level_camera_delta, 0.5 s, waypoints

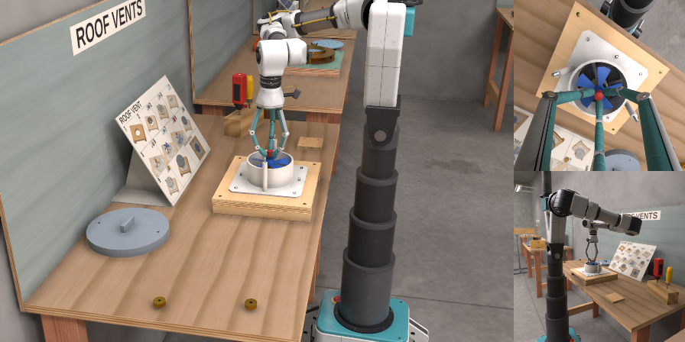R 38 711 1602, 0 100 0, -16 0 -99, 16, tips 0 -17 199, 13 6 199, -11 6 199. Base. Camera 850, 0 43 90, 100 0 0

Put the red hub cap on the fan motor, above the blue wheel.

R502483501499500500500t500500500i500499500m500500500 B500500500
